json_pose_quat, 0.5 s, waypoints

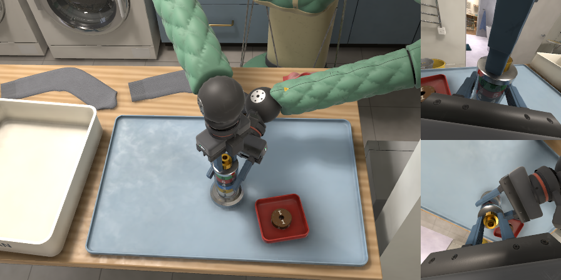R 933 134 160, 0 0 -100, -91 41 0, 31. L 946 134 97, 96 -8 -26, -9 -100 0, 57. Camera 1428 386 1023, -50 -29 -82, -42 90 -6
{"right": {"position": [0.933, 0.134, 0.160], "rotation": [0.003, -0.542, 0.841, 0.001], "gripper": 0.031}, "left": {"position": [0.946, 0.134, 0.097], "rotation": [0.027, 0.792, -0.034, 0.609], "gripper": 0.057}}

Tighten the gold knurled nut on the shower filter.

{"right": {"position": [0.934, 0.134, 0.162], "rotation": [0.002, -0.545, 0.838, 0.001], "gripper": 0.047}, "left": {"position": [0.946, 0.134, 0.095], "rotation": [0.028, 0.792, -0.034, 0.609], "gripper": 0.047}}
